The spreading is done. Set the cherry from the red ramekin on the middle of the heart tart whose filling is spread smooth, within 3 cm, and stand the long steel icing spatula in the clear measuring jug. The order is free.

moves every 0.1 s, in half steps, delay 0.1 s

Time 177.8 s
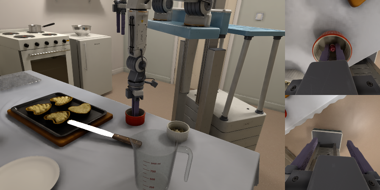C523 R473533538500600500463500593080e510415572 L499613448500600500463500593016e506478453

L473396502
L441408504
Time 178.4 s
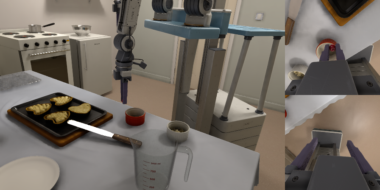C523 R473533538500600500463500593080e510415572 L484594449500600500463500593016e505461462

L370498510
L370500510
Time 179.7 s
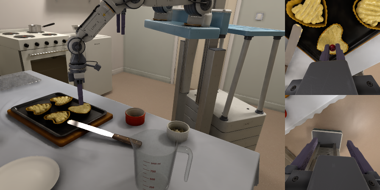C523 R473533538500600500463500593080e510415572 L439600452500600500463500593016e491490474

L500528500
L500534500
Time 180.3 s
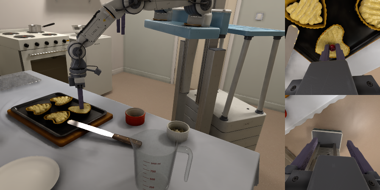C523 R473533538500600500463500593080e510415572 L439605452500600500463500593016e491495474

hold
L500502500500500500514
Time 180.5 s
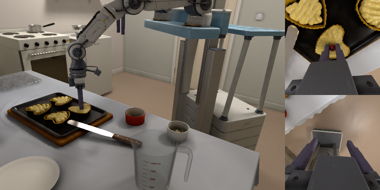C523 R473533538500600500463500593080e510415572 L439605452500600500463500593016e491495474

hold
L500500500
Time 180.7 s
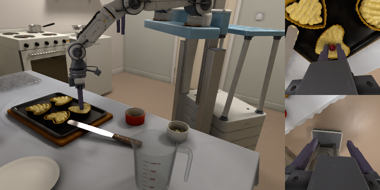C523 R473533538500600500463500593080e510415572 L439605452500600500463500593021e491495474

hold
L500494500
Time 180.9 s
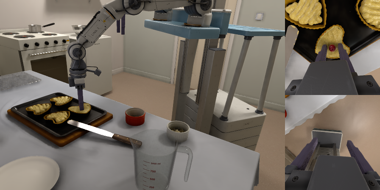C523 R473533538500600500463500593080e510415572 L439606452500600500463500593030e491495474

L500470500500502500500
L504440495500506500526
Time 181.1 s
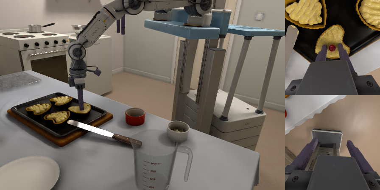C523 R473533538500600500463500593080e510415572 L439605452500600500463500593030e491495474

L522414479500512503500
L545408459500520503500
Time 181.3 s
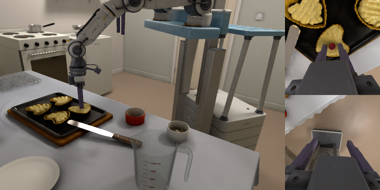C523 R473533538500600500463500593080e510415572 L439602452500600500464500593041e491491474

L572428437499528504500
L590452421499532504500
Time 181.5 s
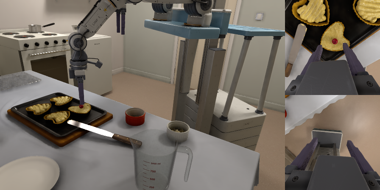C523 R473533538500600500463500593080e510415572 L442594449499600500468500595056e492482472

L601478411499536504500
L603490408499536504500
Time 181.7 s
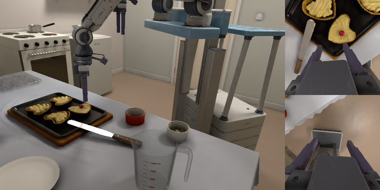C523 R473533538500600500463500593080e510415572 L446590445498600500474500597056e496474468

L604498407499538504500
L604500407499538504500
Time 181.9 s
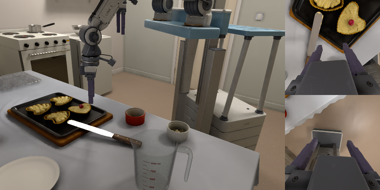C523 R473533538500600500463500593080e510415572 L457588435496600500487499599056e500470463

L606502408501538506500
L605506409501538506500
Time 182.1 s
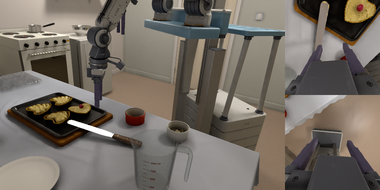C523 R473533538500600500463500593080e510415572 L466588428494600500498499600056e505468457

L601522411499536504500
L592542419499534504500
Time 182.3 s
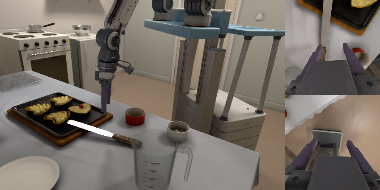C523 R473533538500600500463500593080e510415572 L474588420493600502508499600056e511467451

L566566442499530502500
L536576467500524503500
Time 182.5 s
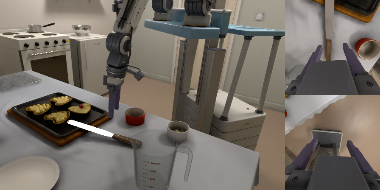C523 R473533538500600500463500593080e510415572 L482591413492600502518499598056e516469446

L514560488
hold
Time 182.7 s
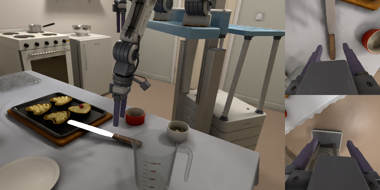C523 R473533538500600500463500593080e510415572 L487597409491600503526499597056e518475442

L501510498
hold
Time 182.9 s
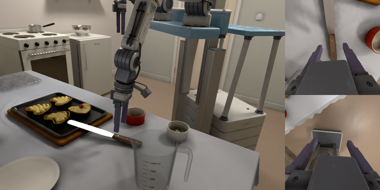C523 R473533538500600500463500593080e510415572 L487601409491600504529499596056e518478441

hold
L500500500
L500514500
